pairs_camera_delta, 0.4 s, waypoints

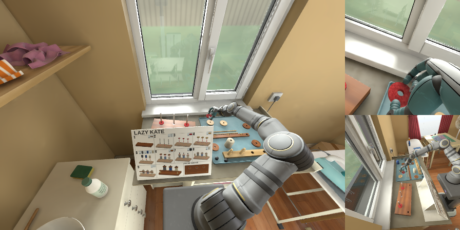R 256 8 813, -43 61 66, 11 -69 71, 21, tips 14 15 91, 14 62 92, 5 37 57. Base. Camera 717, 0 -72 -69

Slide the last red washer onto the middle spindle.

position x=-176 y=-43 z=-8 rotation rx=-0.1 ry=-8.5 rz=-8.0 grip=-15 thumb thumb_x=+0 thumb_y=+3 thumb_z=-1 index index_x=+0 index_y=-4 index_z=-1 middle middle_x=+0 middle_y=+0 middle_z=-1 | base forward=+0 left=+0 turn_left=+0.0
